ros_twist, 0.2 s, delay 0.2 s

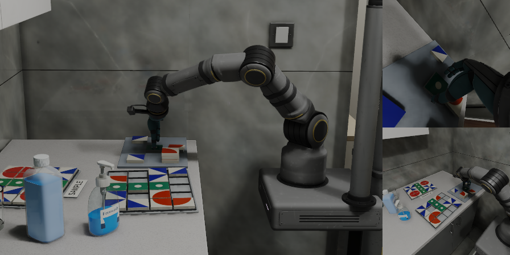R 500 -146 948, 0 0 -100, 1 -100 0, 59, tips 13 3 105, 18 75 105, 3 75 105. Base. Camera 416 1590 1490, -2 -96 -27, -100 2 1

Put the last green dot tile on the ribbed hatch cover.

twist: {linear: {x: -0.002, y: -0.002, z: -0.007}, angular: {x: 0.00, y: 0.00, z: 0.01}}
gripper: {position: 0.060}
thumb: {thumb_x: 0.000, thumb_y: 0.000, thumb_z: 0.000}
index: {index_x: 0.000, index_y: 0.000, index_z: 0.000}
middle: {middle_x: 0.000, middle_y: 0.000, middle_z: 0.000}
cmd_vel: {linear: {x: 0.000, y: 0.000}, angular: {z: 0.00}}
